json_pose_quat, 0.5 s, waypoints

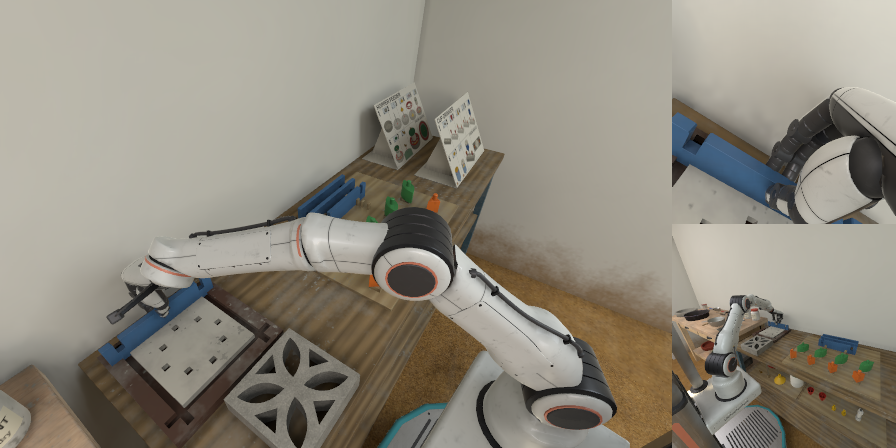R 805 369 85, 11 1 -99, 99 10 11, 8, tips 21 51 176, 34 81 178, 9 81 178, -15 61 79, -31 59 72. Base. Camera 165 440 736, 52 -58 -63, -74 -67 1
{"arm": {"position": [0.805, 0.369, 0.085], "rotation": [0.041, 0.670, 0.740, 0.040], "gripper": 0.008, "thumb": [0.021, 0.051, 0.176], "index": [0.034, 0.081, 0.178], "middle": [0.009, 0.081, 0.178], "ring": [-0.015, 0.061, 0.079], "little": [-0.031, 0.059, 0.072]}, "base": [0.000, 0.000, 0.000]}

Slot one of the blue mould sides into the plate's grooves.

{"arm": {"position": [0.805, 0.369, 0.080], "gripper": 0.000, "thumb": [0.021, 0.050, 0.176], "ring": [-0.015, 0.062, 0.079], "little": [-0.031, 0.059, 0.073]}}
